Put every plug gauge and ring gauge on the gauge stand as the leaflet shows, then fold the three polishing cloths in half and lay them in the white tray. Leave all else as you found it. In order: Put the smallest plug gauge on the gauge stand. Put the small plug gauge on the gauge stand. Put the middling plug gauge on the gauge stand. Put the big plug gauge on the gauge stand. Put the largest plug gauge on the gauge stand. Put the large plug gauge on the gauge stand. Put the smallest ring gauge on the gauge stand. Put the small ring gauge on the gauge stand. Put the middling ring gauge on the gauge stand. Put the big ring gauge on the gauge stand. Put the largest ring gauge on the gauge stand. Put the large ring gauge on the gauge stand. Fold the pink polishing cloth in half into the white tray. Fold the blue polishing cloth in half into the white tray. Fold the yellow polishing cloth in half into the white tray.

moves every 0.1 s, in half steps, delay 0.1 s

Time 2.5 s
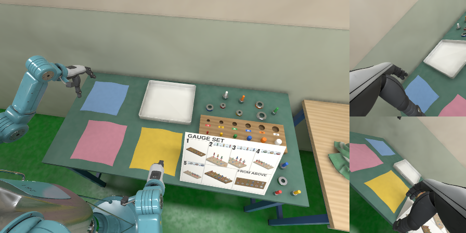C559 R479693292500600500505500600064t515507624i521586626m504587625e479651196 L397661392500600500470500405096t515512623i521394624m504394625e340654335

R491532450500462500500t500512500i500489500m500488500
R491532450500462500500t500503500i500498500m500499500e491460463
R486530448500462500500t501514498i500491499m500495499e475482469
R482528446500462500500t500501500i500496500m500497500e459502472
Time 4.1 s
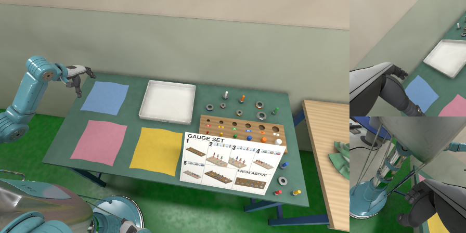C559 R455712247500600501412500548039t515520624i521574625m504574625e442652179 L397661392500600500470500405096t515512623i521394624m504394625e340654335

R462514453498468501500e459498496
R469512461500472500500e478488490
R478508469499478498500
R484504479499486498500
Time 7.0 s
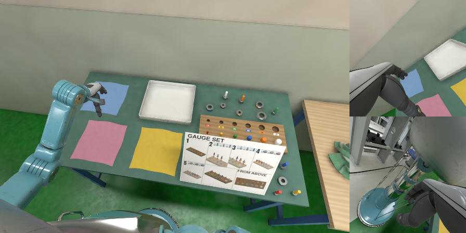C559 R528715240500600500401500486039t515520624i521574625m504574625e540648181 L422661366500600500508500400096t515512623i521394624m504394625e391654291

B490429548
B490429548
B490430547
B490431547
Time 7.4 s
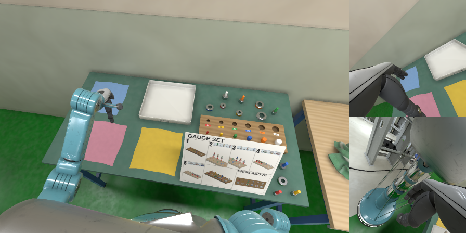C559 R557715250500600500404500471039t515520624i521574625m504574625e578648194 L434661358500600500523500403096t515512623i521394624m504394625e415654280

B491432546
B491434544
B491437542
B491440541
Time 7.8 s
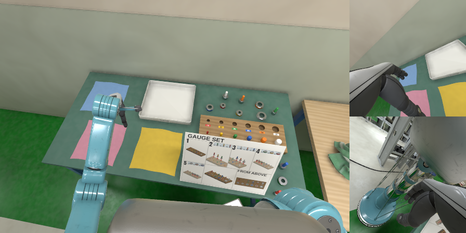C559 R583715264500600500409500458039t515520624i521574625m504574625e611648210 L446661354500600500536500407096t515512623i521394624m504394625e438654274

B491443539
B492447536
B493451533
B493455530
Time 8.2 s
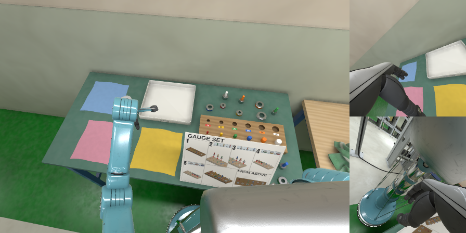C559 R602715277500600500415500448039t515520624i521574625m504574625e637648227 L457661351500600500547500412096t515512623i521394624m504394625e457654270

B493460526
B494466523
B495471520
B496476516
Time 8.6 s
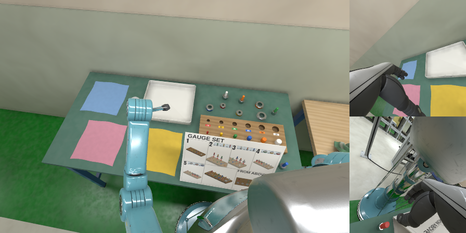C559 R615715287500600500419500442039t515520624i521574625m504574625e652648240 L464661350500600500553500415096t515512623i521394624m504394625e470654269

B497482512
B498488508
B499494504
hold
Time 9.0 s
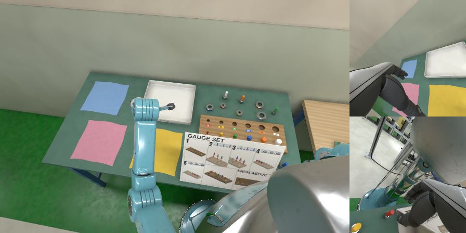C559 R619715291500600500420500440039t515520624i521574625m504574625e658648245 L466661350500600500555500417096t515512623i521394624m504394625e475654270

hold
hold
hold
hold
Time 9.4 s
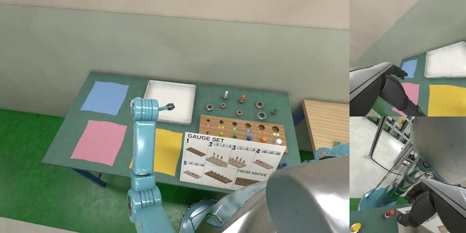C559 R619715290500600500420500440039t515520624i521574625m504574625e658648245 L466661350500600500555500417096t515512623i521394624m504394625e475654270

R500518500500498500500t500504500i500495500m500495500
R502536500t500508499i500494499m500497499
R502554500500496500500t500501500i500498500m500499500
R502564498500496500500t500503500i500497500m500499500
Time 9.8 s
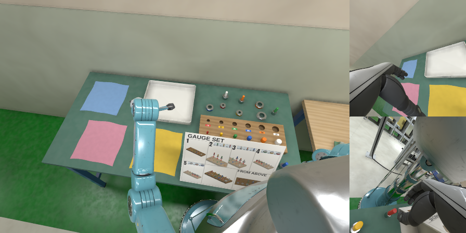C559 R619722290500600500421500439030t515525624i521570625m504571625e657651246 L466661350500600500555500417096t515512623i521394624m504394625e475654270

R502564498t501514497i500490498m500494499
R502556500t500501500i500499500m500500501e486524510
R500540502t501510498i500494498m500496499e486520508
R500524500t499492502i500505501m500501501e491512505
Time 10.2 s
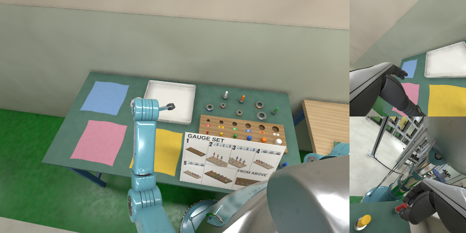C559 R619734290500600500422500438022t516530623i521565624m504569625e655656249 L466661350500600500555500417096t515512623i521394624m504394625e475654270

R500512500i500504501
hold
Rm500501500
Rt500499500
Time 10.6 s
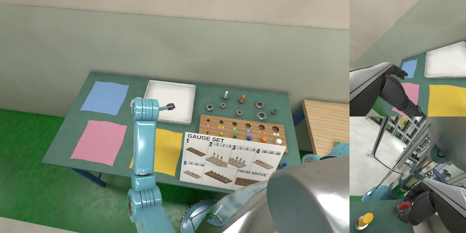C559 R619736290500600500422500438030t515524625i521569625m504569625e654656249 L466661350500600500555500417096t515512623i521394624m504394625e475654270

Rt500504500i500497500m500497500
Rt500506500i500495500m500495500
Ri500495500m500495500
Rt500505500i500495500m500495500
Rt500504500i500495500m500495500
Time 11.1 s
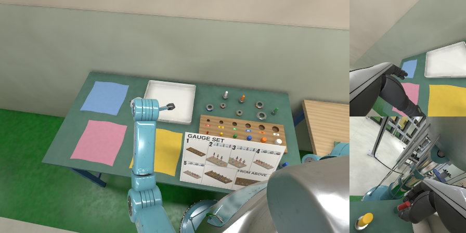C559 R619736290500600500422500438018t515530625i521564625m504564625e654656249 L466661350500600500555500417096t515512623i521394624m504394625e475654270

Rt500505500i500495500m500495500
Rt500505500i500495500m500495500
Rt500505500i500494500m500495500
Rt500500499i500499500m500495500
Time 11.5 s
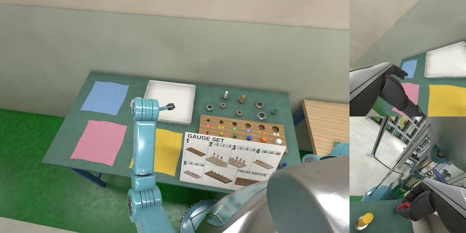C559 R619736290500600500422500438009t515534625i521559626m504557626e654656249 L466661350500600500555500417096t515512623i521394624m504394625e475654270

Rt500500499m500495499
Rm500495500
Rt501508498i500493498m500499499
Rt501513497i499490497m500499499
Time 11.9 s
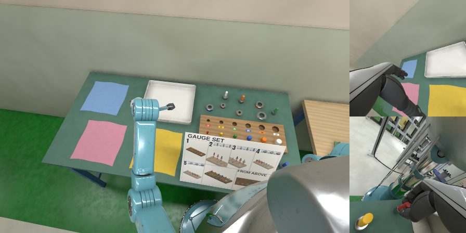C559 R619736290500600500422500438007t515534624i521559626m504552625e654656249 L466661350500600500555500417096t515512623i521394624m504394625e475654270

Rt501514496i499490497m500499498
Rt502512497
hold
hold
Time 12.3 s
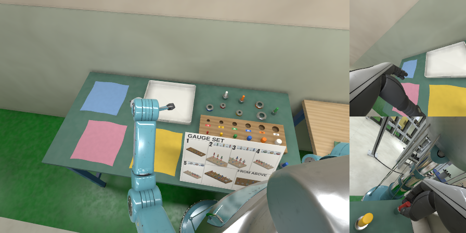C559 R619736290500600500422500438004t514536624i521559626m504553624e654656249 L466661350500600500555500417096t515512623i521394624m504394625e475654270

R500482500i499489496
R500462500
R504446503
R507438507
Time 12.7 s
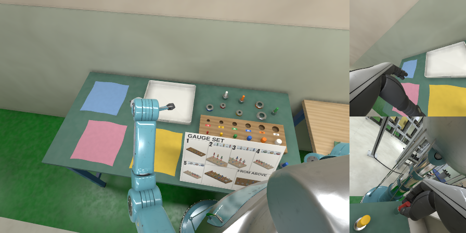C559 R619729291500600500422500438004t514536624i521558626m504553624e656653248 L466661350500600500555500417096t515512623i521394624m504394625e475654270

R523442520498504500500t502512496i499488496e516482501
R540454536498512500500t502514495m500498499
R553470556500516500500t503515495i499486495m500497499
R560480574500518500500
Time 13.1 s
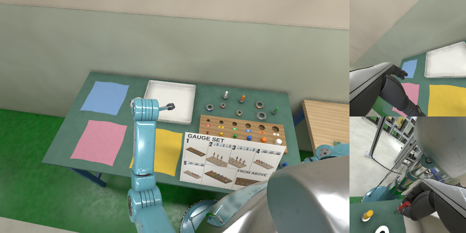C559 R627719298500600500418500443004t514537624i521559626m504553624e660650250 L466661349500600500555500417096t515512623i521394624m504394625e475654269

R551488588500522500500
R538494596500524500500
R525498600500524500500
R518498603500522498500
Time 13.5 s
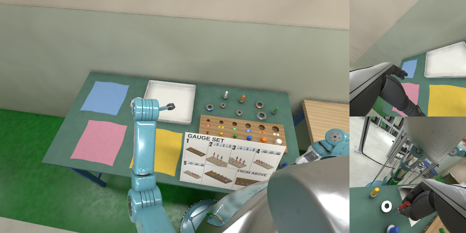C559 R636717318500600499409499458004t514537624i521559626m504552624e664654264 L466661350500600500555500417096t515512623i521394624m504394625e475654269

R514500604500522498500
R510500603500522498500
R502500604502524500500
R494502603502524500500
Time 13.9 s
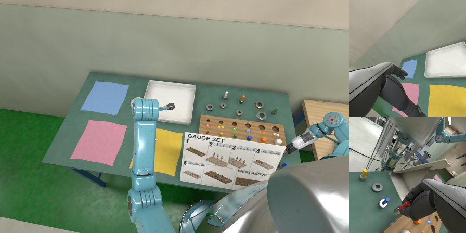C559 R638717340500600499404500474004t514537624i521559626m504552624e664658282 L466661350500600500555500417096t515512623i521394624m504394625e475654269

R482504600500522500500
R468504598500518498500
R455504594502516498500e468518576
R446506586502514498500
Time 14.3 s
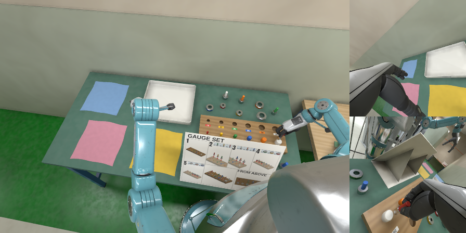C559 R632718361500600499401500488004t514537624i521559626m504552624e659662299 L466661350500600500555500417096t515512623i521394624m504394625e475654269

R444506573502514500500
R450504564502512500500
R459504550500510500500
R469502537500508500500
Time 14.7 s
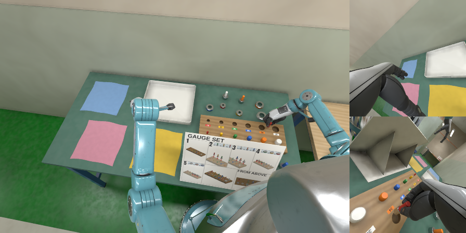C559 R621719375500600499400500496004t514537624i521559626m504552624e652664311 L466661350500600500555500417096t515512623i521394624m504394625e475654270

R480502523
R490502512502502500500t502510497i500488496m500501500
hold
hold
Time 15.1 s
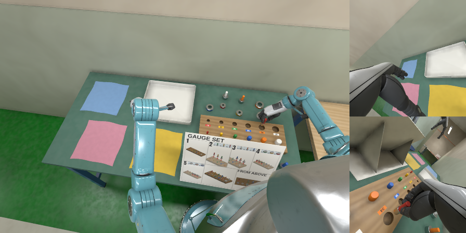C559 R618720378500600499400500499004t514536624i522558626m504553624e650664313 L466661350500600500555500417096t515512623i521394624m504394625e475654270

R500498500t502512496m501499499
Rt503513495i498487495m501498499
Rt503515495i498486494
R500500500
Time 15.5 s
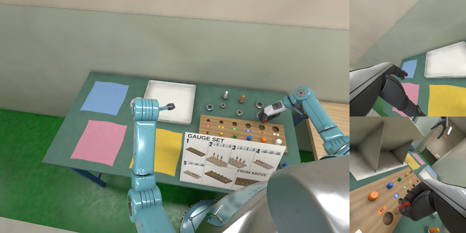C559 R618719378500600500400500499004t514537624i522558626m505553624e650664313 L466661350500600500555500417096t515512623i521394624m504394625e475654270

Rt504515495e512490502
Re531468508
Re544450514
Re545442520
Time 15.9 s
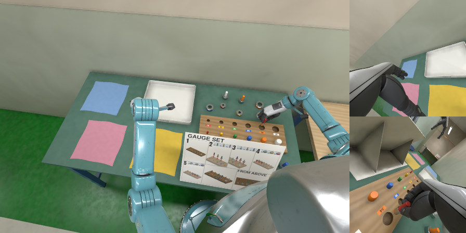C559 R618719378500600500400500498004t514536624i522558626m505553624e655658315 L466661350500600500555500417096t515512623i521394624m504394625e475653269

R500500500e541442523
Re532440526
Re526440527
R500498500e519442530
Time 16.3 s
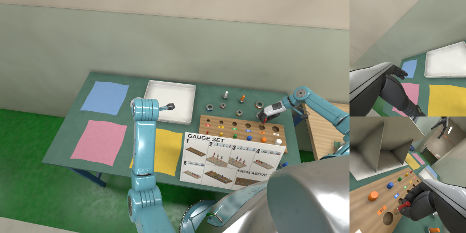C559 R618720378501600500400501499004t514536624i522558626m505553624e663645320 L466661350500600500555500417096t515512623i521394624m504394625e475653269

Re513446531
Re507448530
Re501458529
hold
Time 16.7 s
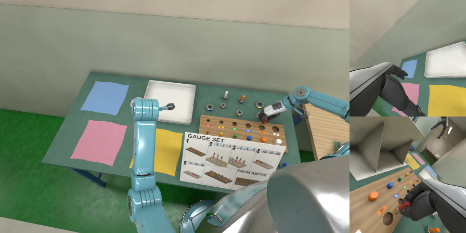C559 R618719378500600500400500499004t514536624i522558626m505553624e664635326 L466661350500600500555500417096t515512623i521394624m504394625e475654270

hold
hold
R487500502500502500500
R473500505t505515495m500499500
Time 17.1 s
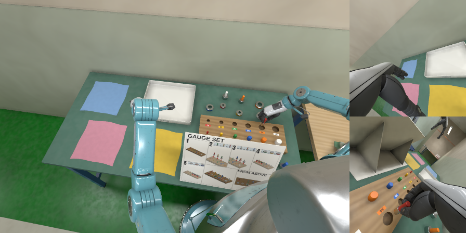C559 R617720379500600500400500499004t514536624i522558626m505553624e664634327 L466661350500600500555500417096t515512623i521394624m504394625e475654270

R458500509500504502500
R445500511500508502500e484514511
R429500512500510502500
R416500514502510502500
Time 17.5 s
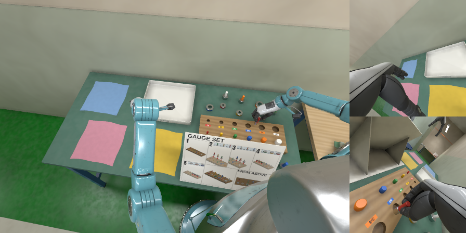C559 R606720381499600499400499504004t515536624i522558626m504553624e661638329 L466661350500600500555500417096t515512623i521394624m504394625e475653269

R408500514499512504500
R406500516499512504500
R406500516499512504500
R412500515502512502500
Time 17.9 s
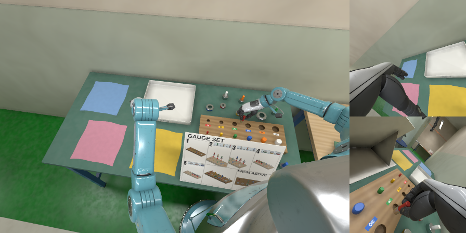C559 R586720384497600499401497513004t515536624i522558626m504553624e652645333 L466661350500600500555500417096t515512623i521394624m504394625e475654269

R443498510
hold
R500500500
R502500500500500502500
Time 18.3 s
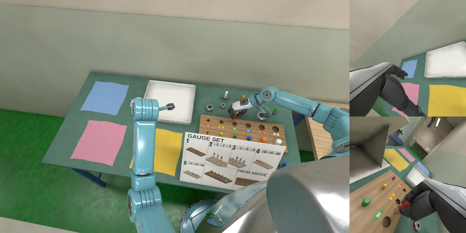C559 R579720385497600500401497516004t515536624i522558626m504553624e648648334 L466661350500600500555500417096t515512623i521394624m504394625e475653269

hold
hold
R486500501500502500500
R471500505500504500500
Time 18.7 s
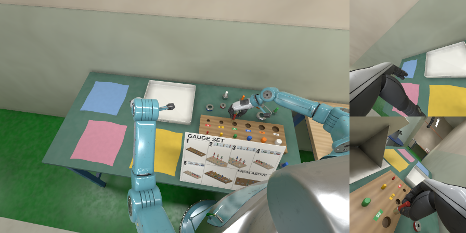C559 R578720386496600499401496516004t515536624i522558626m504553624e648648334 L466661350500600500555500417096t515512623i521394624m504394625e475653269

R452500508500506500500
R439502510500508502500
R425502513500510502500
R416502516500512502500
